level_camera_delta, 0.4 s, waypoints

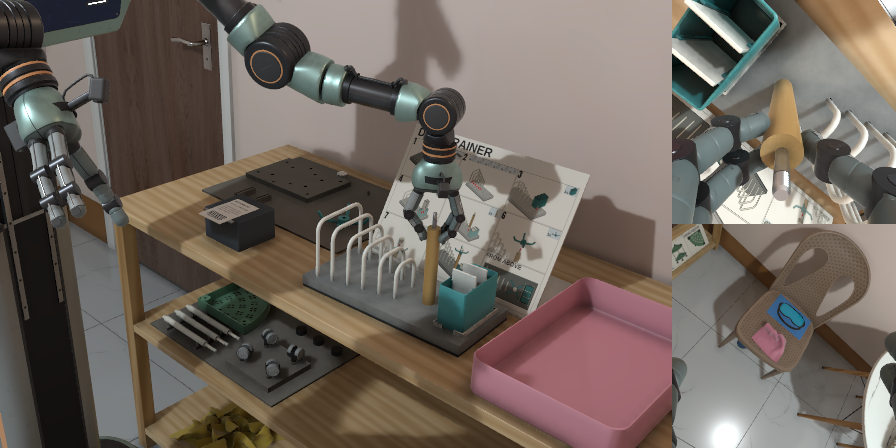R -263 375 805, 48 75 -44, -10 -45 -89, 126, tips 0 -75 146, 12 74 147, -12 74 147. L 189 652 1325, 0 100 0, -100 0 2, 15, tips 0 17 145, 12 -17 146, -12 -12 146. Base. Camera 1606, 1 43 90, 100 -1 0

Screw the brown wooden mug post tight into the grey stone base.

R500500499t500500500i500500500m500500500 L499500497499597501486t500490496i500510497m500508497 B500500500
